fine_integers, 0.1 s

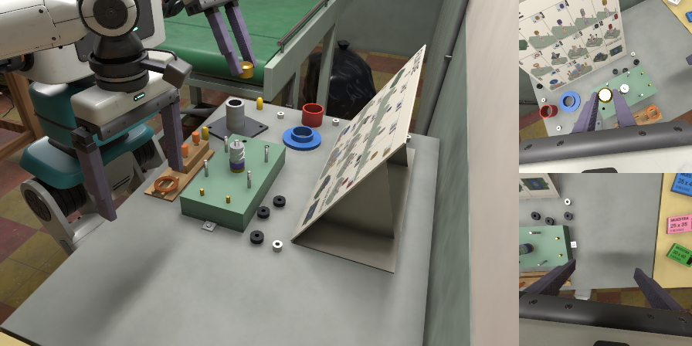R 439 -242 187, 0 0 -100, 0 -100 0, 128. L 397 85 251, 47 -6 -88, -14 -99 -1, 31. Base. Camera 836 -555 577, -42 68 -61, 84 54 2
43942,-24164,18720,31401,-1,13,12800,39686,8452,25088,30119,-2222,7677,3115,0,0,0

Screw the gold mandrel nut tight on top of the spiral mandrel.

43926,-24172,18692,31417,1,1,12800,41266,3975,22385,30140,-1520,7762,2131,-5,0,0
